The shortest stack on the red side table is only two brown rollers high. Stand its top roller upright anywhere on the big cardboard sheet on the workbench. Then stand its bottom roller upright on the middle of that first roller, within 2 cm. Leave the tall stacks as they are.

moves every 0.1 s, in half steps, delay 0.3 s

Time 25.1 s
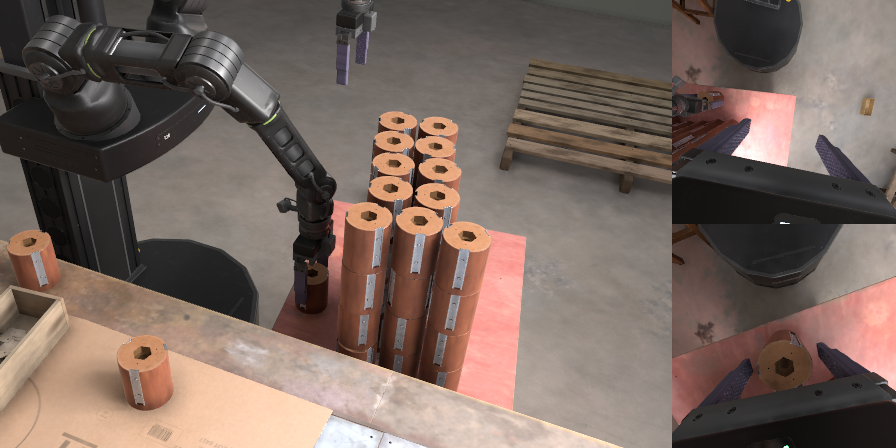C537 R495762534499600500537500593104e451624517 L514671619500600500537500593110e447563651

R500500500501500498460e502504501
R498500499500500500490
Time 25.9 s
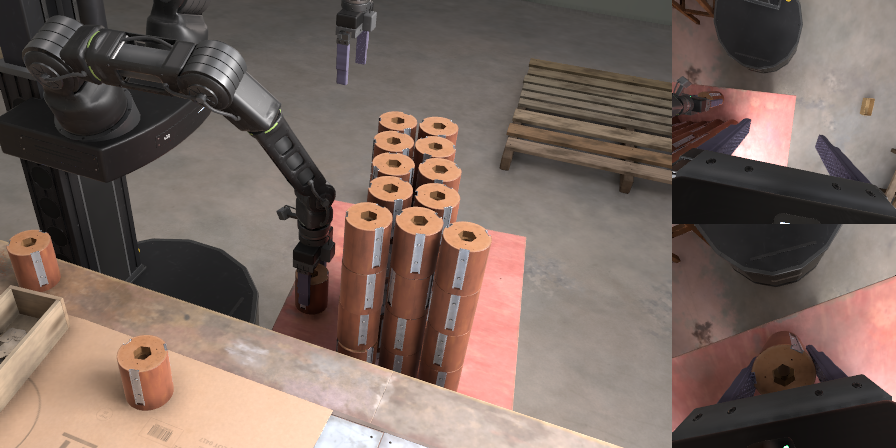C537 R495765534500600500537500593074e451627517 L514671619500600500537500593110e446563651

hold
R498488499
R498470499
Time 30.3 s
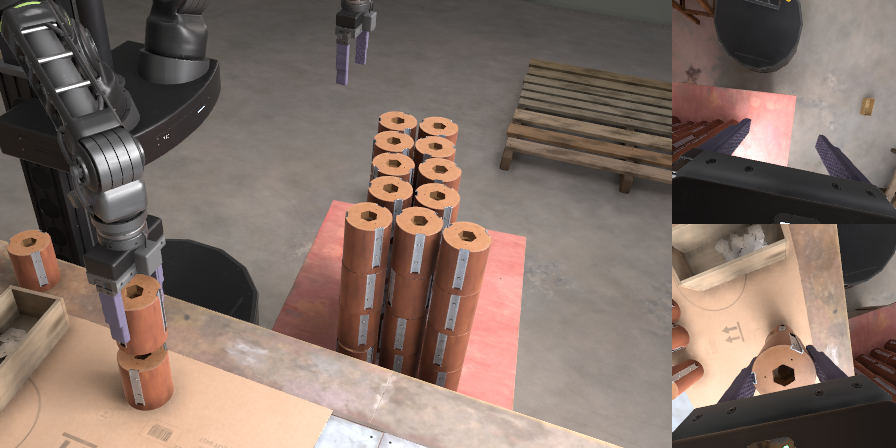C537 R433683428500600501537499593074e387580489 L514671619500600500537500593110e447563651

R499508504
hold
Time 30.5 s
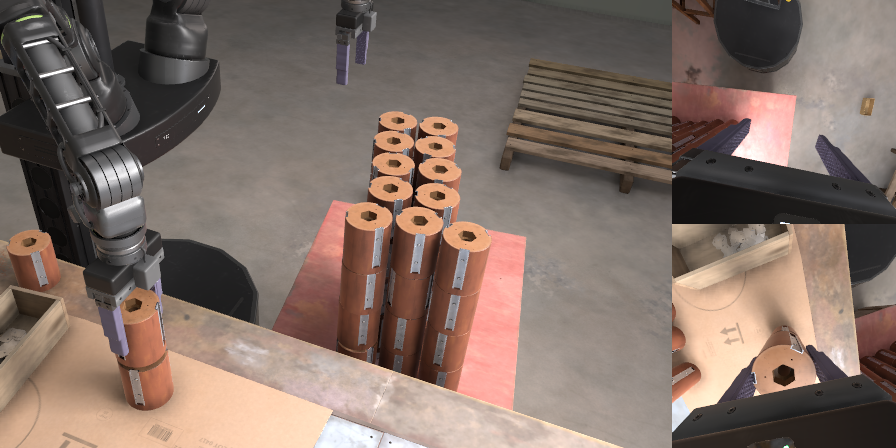C537 R433688427500600500537500593074e387581487 L514671619500600500537500593110e447563651

R499504502
hold
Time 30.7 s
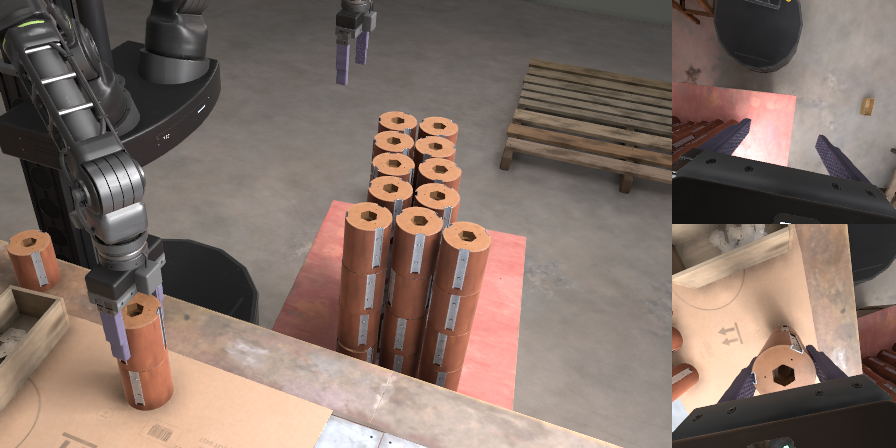C537 R433690427500600500537500593074e388582487 L514671619500600500537500593110e447563651

hold
R498504503500500500519
hold
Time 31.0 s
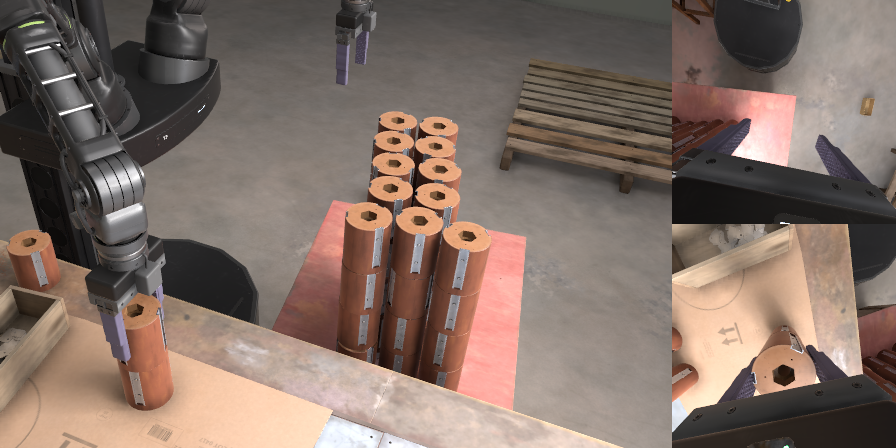C537 R433690427500600500537500593074e388582487 L514671619500600500537500593110e447563651

hold
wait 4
R499504502
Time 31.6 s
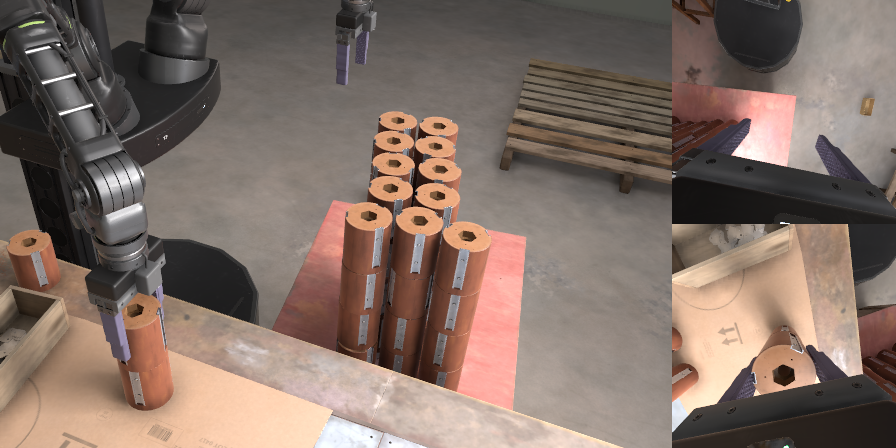C537 R433690427500600500537500593074e388582487 L514671619500600500537500593110e447563651

hold
hold
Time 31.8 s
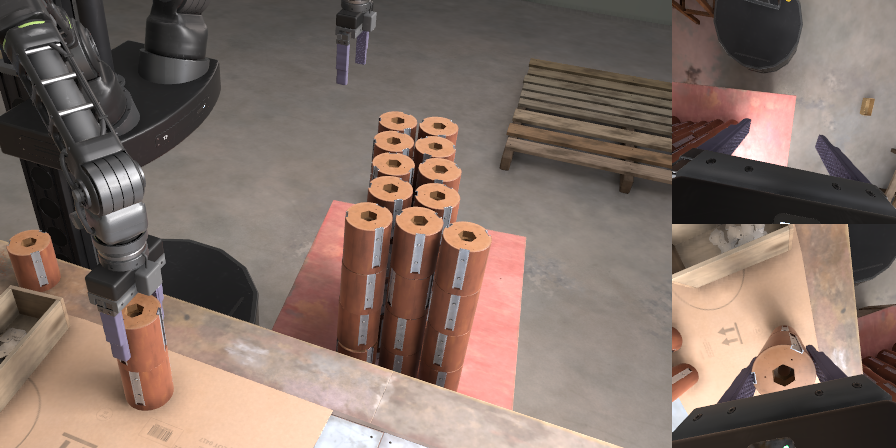C537 R433690427500600500537500593078e388582487 L514671619500600500537500593110e447563651

R499490502500500500517
R499478502
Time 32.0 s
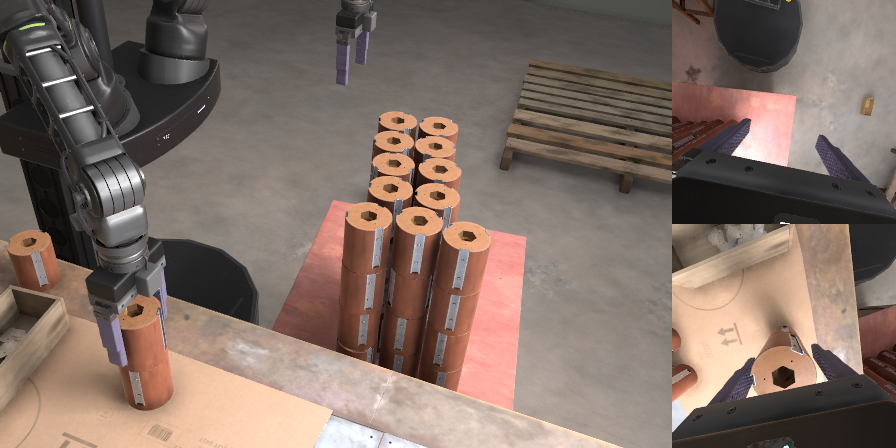C537 R433691427500600500537500593094e388582486 L514671619500600500537500593110e447563651

R501458503
R501436503
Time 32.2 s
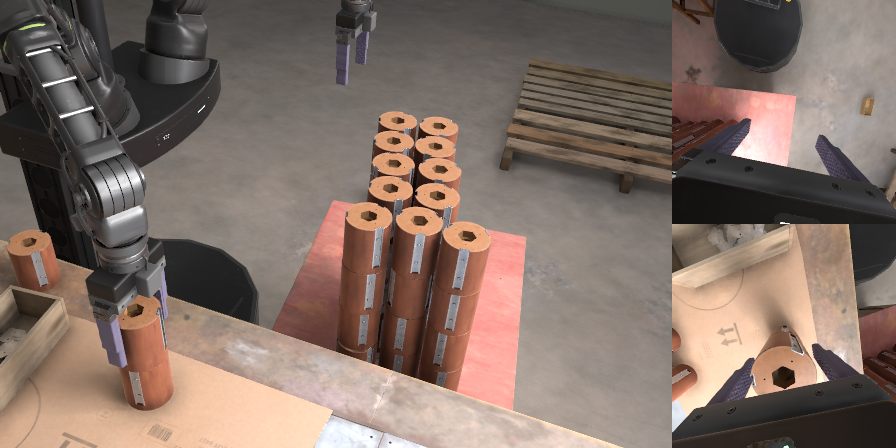C537 R433690427500600500537500593098e388582487 L514671619500600500537500593110e447563651

R499416502
R499406502
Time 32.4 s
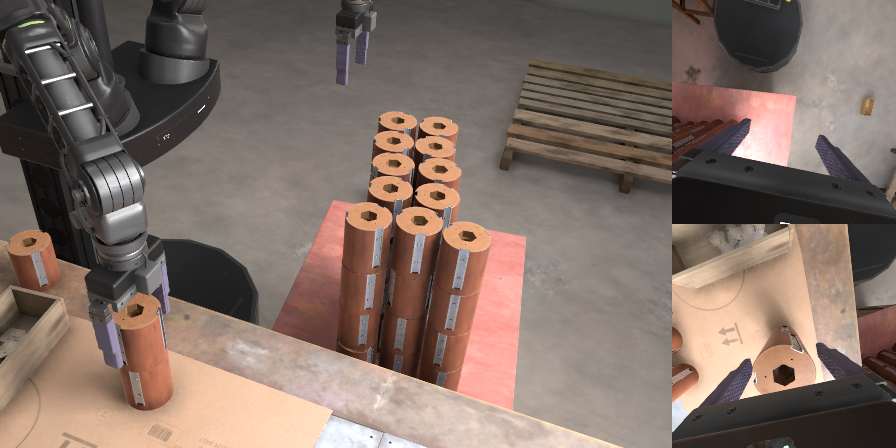C537 R433688427500600500537500593110e388581487 L514671619500600500537500593110e447563651

R499408502
R499420502
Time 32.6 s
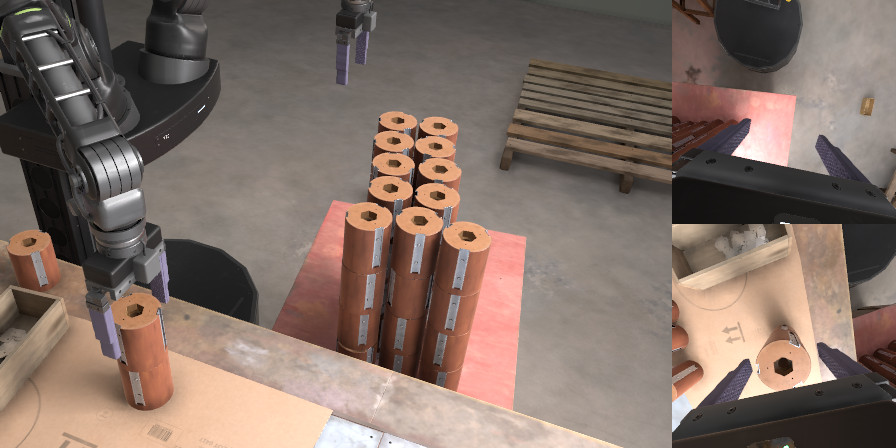C537 R433682427500600500537500593110e387579489 L514671619500600500537500593110e447563651

R499438502
R499458502
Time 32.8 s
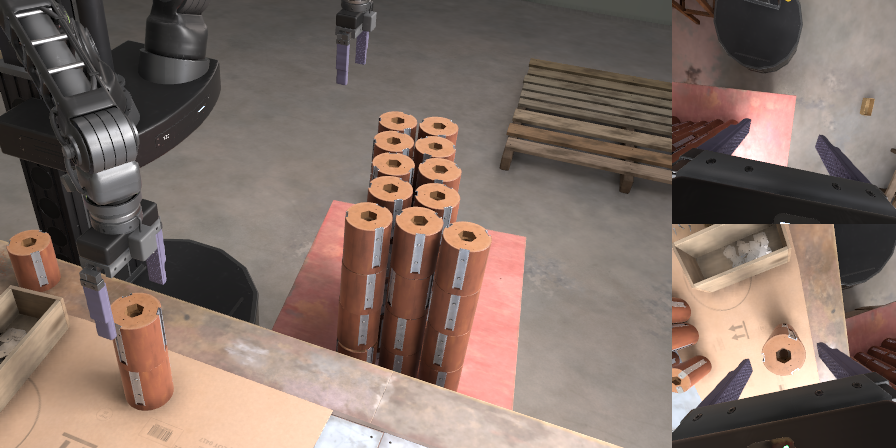C537 R433672427500600500537500593110e386576492 L514671619500600500537500593110e447563651

R496476502
hold
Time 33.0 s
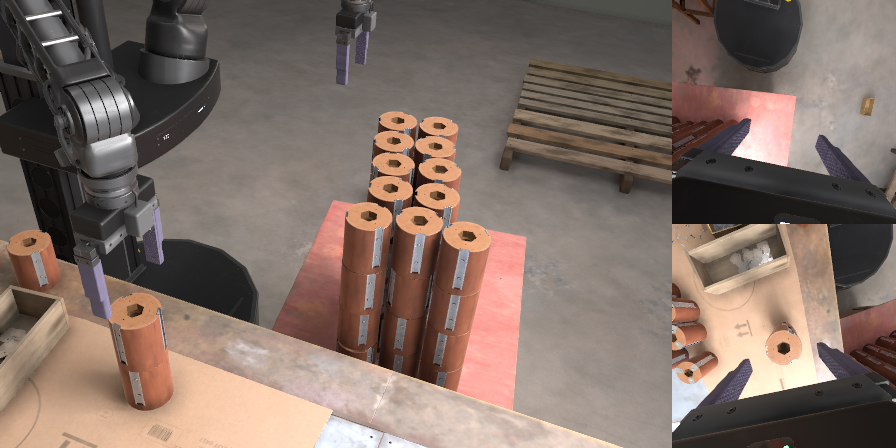C537 R433662427500600500537500593110e385574494 L514671619500600500537500593110e447563651

R499498502
hold
